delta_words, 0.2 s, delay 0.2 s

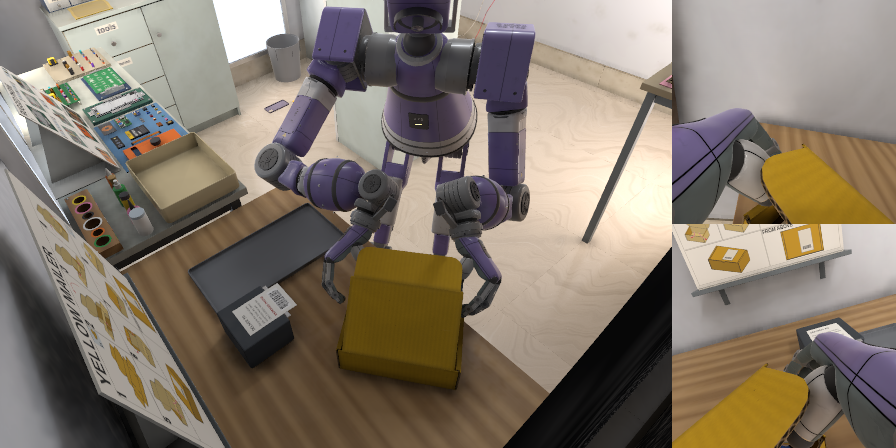R -27 767 554, 17 69 -70, -97 0 -23, 37, tips 15 19 124, 21 74 124, 4 68 125, -12 70 122. L 182 763 505, -45 69 -57, -78 0 62, 0, tips 18 -39 124, 19 -53 126, 4 -50 126, -12 -45 119. Base. Camera 883, -6 71 70, 100 8 0

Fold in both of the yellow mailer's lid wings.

R right 1 up 7 away 8 tipaway 0 open 11t499492500i500501501m500506501r500504500 L left 1 down 4 tipaway 1t497474487i500520491m500506496r500500500
